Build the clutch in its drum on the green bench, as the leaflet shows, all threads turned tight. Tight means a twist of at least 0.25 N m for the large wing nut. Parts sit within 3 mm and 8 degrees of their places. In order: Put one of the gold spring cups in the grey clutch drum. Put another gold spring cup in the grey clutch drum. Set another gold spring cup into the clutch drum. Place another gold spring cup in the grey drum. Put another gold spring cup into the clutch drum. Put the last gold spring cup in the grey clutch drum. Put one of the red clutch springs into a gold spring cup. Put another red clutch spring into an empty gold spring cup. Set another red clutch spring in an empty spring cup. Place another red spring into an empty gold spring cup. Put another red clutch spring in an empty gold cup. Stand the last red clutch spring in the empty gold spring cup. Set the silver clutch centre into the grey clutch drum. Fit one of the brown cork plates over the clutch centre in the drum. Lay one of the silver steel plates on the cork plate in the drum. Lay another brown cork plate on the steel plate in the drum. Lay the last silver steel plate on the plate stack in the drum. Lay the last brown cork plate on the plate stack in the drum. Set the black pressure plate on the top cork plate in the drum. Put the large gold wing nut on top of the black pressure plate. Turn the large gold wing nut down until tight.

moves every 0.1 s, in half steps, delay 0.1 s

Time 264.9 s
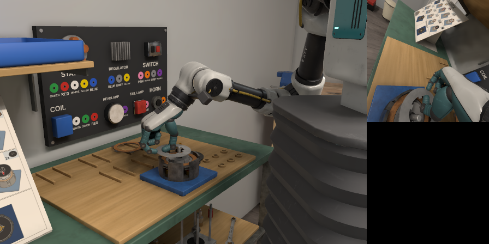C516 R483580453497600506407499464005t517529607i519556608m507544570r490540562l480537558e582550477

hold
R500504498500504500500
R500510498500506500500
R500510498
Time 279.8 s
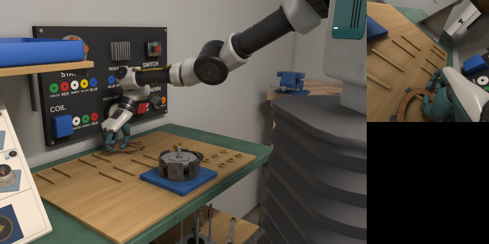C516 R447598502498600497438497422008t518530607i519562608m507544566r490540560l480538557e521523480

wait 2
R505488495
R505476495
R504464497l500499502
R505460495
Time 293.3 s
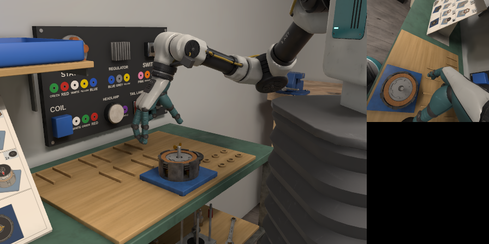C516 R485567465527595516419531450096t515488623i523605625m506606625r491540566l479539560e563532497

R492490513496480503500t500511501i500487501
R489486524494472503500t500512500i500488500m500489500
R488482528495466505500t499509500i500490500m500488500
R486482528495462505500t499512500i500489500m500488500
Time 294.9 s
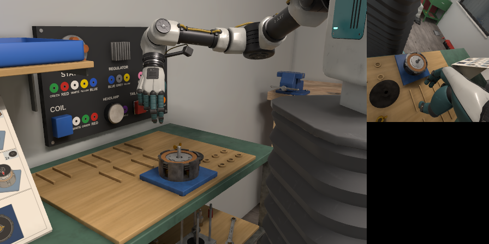C516 R484564487501599512505512401043t515518624i524576625m506576625r490540566l479539560e557509510

R549532515494462499500
R549532515494462499500
R550534513491462497500
R550532513491462497500
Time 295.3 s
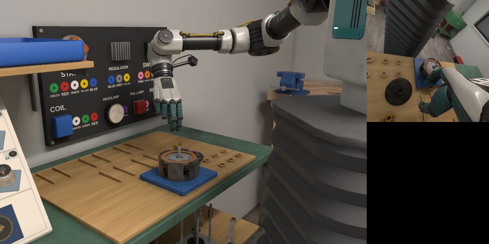C516 R494572491500600506533506406043t515518624i524576625m506576625r490540566l479539560e560507511

R548532513493462497500
R542530512496466499500
R538530509496472499500
R525532504496480499500
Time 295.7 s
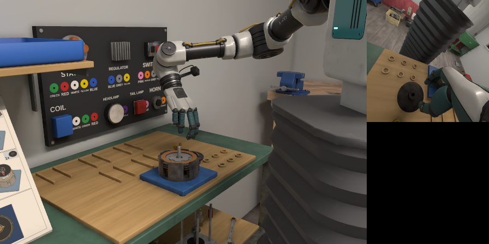C516 R504579494500600502556502417043t515518624i524576625m506576625r490540566l479539560e563510511

R512536502498490498500
R504534499
R502526498
R500512498
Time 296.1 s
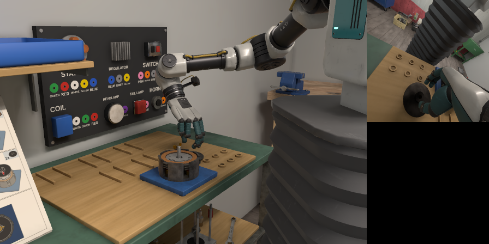C516 R505587494500600500560500420043t515518624i524576625m506576625r490540566l479539560e563518507

R500502498
hold
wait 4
R502496500
hold
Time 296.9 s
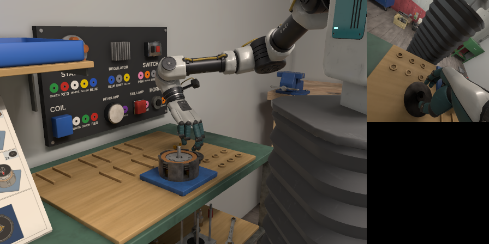C516 R505587494500600500559500420043t515518624i524576625m506576625r490540566l479539560e563519506

R500496498
hold
R500498498
R496510499
R494522499
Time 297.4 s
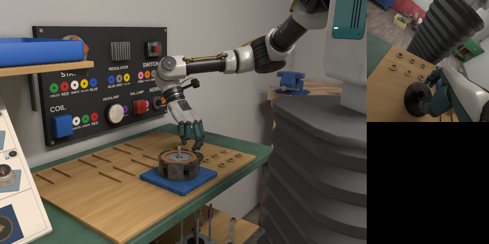C516 R505588494500600501559500420043t515518624i524576625m506576625r490540566l479539560e563521505

R494528499500498500500
R498526498
R500516498
hold
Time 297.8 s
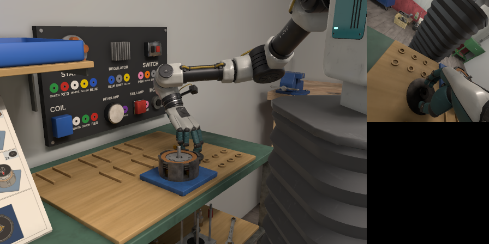C516 R504594494500600500560500420043t515518624i524576625m506576625r490540566l479539560e562527501

hold
hold
Rt500512500i500488500m500488500
hold
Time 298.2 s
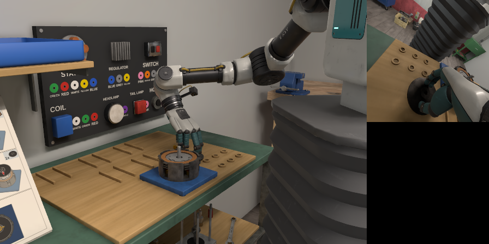C516 R504594495500600500560500420039t515520625i524574626m506574625r490540566l479539560e562527501

Rt500512500i500488500m500488500
Rt500507498i500496499m500497499r500500499l500500499
Rt501514495i499494497m500495497r500500497l500500497
Rt502521493i498491497m500492496l501500497
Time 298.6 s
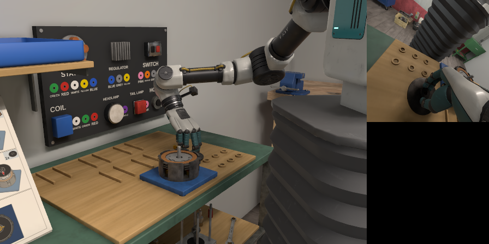C516 R504594495500600501560500420022t515528624i524565625m506566625r490540565l478539559e562527501

Rr500500497
Rt501513497i499493499m500493498r500500497l501501498
Ri499493498l501500498
Rr500500497l500500498
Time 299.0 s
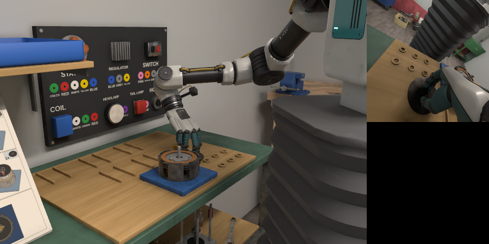C516 R504594495500600500560500420021t515528624i524565625m506566625r490540561l479540555e562527501

Rr500500497l500500498
Ri499494498l501499502
hold
hold
Rl501499502
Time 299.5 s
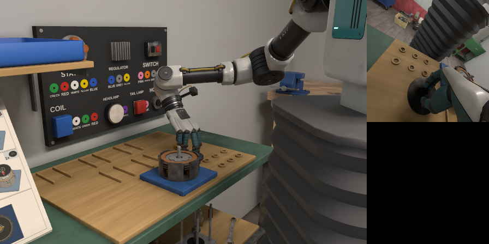C516 R504594495500600500560500420021t515528624i524565625m506566625r491540559l480538557e562527501

hold
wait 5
R500482498
R499466496
R499444496
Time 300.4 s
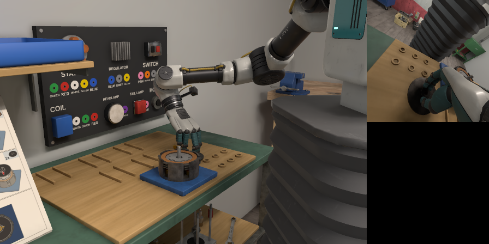C516 R504592495500600501560500420021t515528624i524565625m506566625r491540559l480538557e562525503

R501430494
R498432484500502500500
R495446468
R490454445500504500500
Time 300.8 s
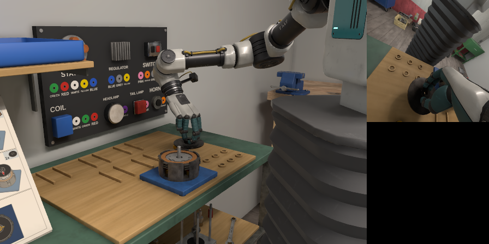C516 R504580492500600501559501420021t515528624i524565625m506566625r491540559l480538557e562512509

R487456423500506500500
R482456408500506500500
R481456402500506500500
R481454400500508500500
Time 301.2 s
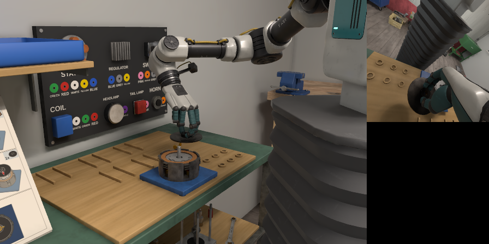C516 R501571476500600501556501417021t515528624i524565625m506566625r491540559l480538557e560517507

R482456406500508500500
R485468427
R490484449498504500500
R496504470
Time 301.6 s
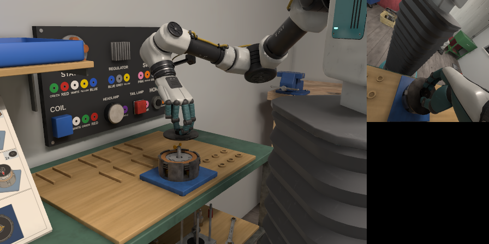C516 R497564458500600501553501415021t515529624i524565625m506566625r491540559l480538557e555529498

R498520486
R499526494
R502524498
R502512498
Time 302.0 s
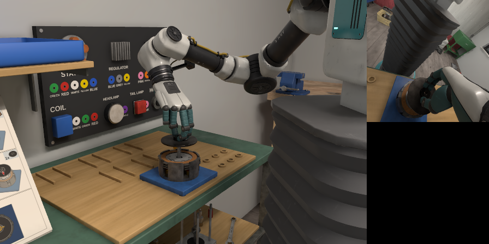C516 R497569456500600501552500414021t515528624i524565625m506566625r491540559l480538557e556534494

R500502498
hold
hold
R500500500500500502500
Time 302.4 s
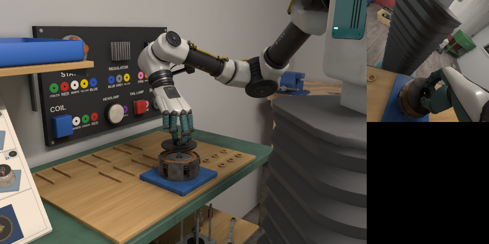C516 R497570456500600501552500415021t515528624i524565625m506566625r491540559l480538557e556535493

R500506500501500504500
R502518500
R502528498
R500528498
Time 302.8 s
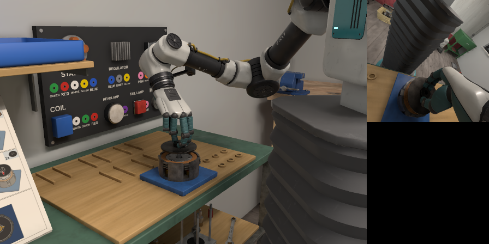C516 R497573456499600501552501414021t515529624i524565625m506566625r491540559l480538557e557537492

R500522498
R502512498
hold
hold
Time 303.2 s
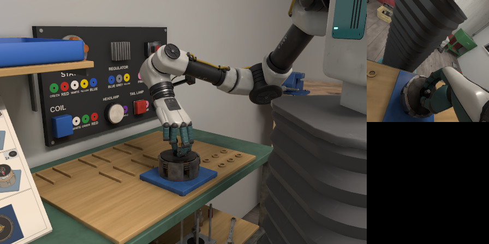C516 R497578456499600501552501415021t515529624i524565625m506566625r491540559l480538557e558539490

Rt501510498i499495499m500495499l500499501
Rt500503499i500498499m500498499
Rt500499500i500501500m500501500l500501500
Rt500497500i500503500m500503500l500501499
Rt500496500i500505500m500505500
Rt500489500i500510500m500510500r500500503l500500501
R500498498t500492500i500508500m500508500r500500504
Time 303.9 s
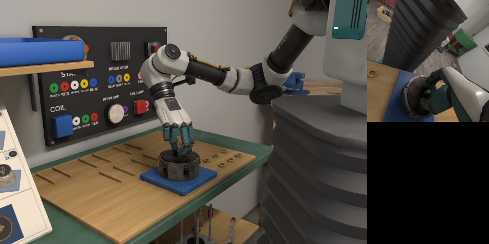C516 R497578456499600501552501415030t515524624i524569625m507570625r491540559l479538557e558539490

Rr500499504l500501501
Rm500501500r500500502l500501501
Rr500500502
Rr500500502
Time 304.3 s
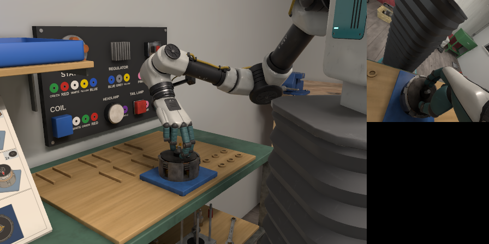C516 R497578456499600501552501415044t515517624i524576625m507577625r491540564l479539559e558539490

hold
Rr499500502
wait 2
R500480498
R500462498
R500456498
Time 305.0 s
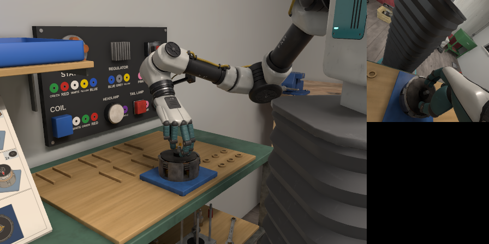C516 R497574456499600501552501415044t515517624i524576625m507577625r490540566l479539559e557537492

R500460498
R500474498
hold
hold
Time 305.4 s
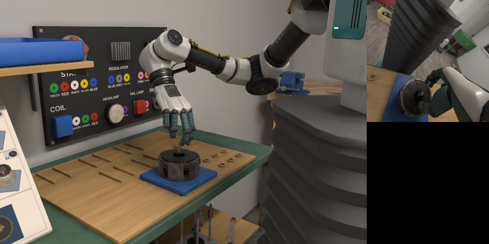C516 R497569456499600501552501415044t515517624i524576625m507577625r490540566l479539559e556533495

hold
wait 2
B497498503
B492495509
B487492515
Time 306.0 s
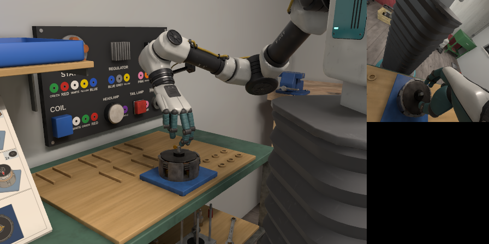C516 R497569456499600501553501415044t515517624i524576625m507577625r490540566l479539559e556533496

R506496501 B482489520
B476486525
B471483530
B468481534
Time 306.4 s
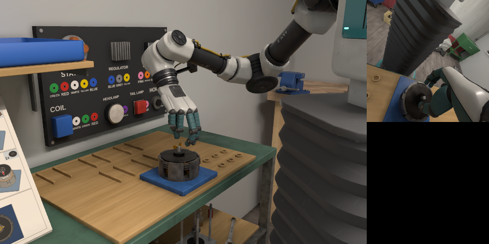C516 R502569457499600501559501419044t515517624i524576625m507577625r490540566l479539559e558533501

B466479538
B463477542
B461476543
B459474545
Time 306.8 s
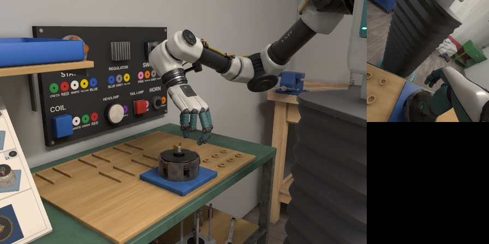C516 R508569458499600501569501427044t515517624i524576625m507577625r490540566l479539559e559533509

B459474545
B460475544
B461476543
B462476543
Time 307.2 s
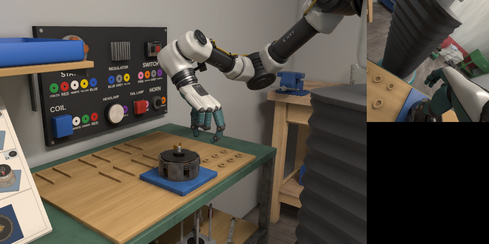C516 R516569462498600500578501438044t515517624i524576625m507577625r490540566l479539559e559533518

B465478539
B467480536
B470482532
B475485528
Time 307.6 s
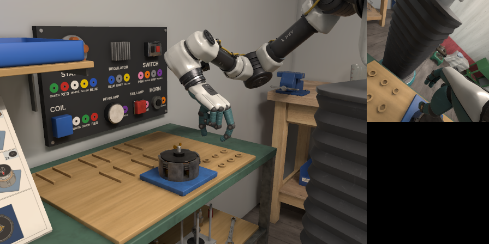C516 R522569465498600500585501447044t515517624i524576625m507577625r490540566l479539559e558533526

B480488522
B485491517
B490494511
B495497505
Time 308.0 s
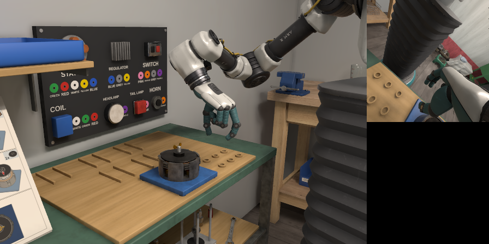C516 R524569466498600500587501451044t515517624i524576625m507577625r490540566l479539559e557534529

hold
hold
hold
hold
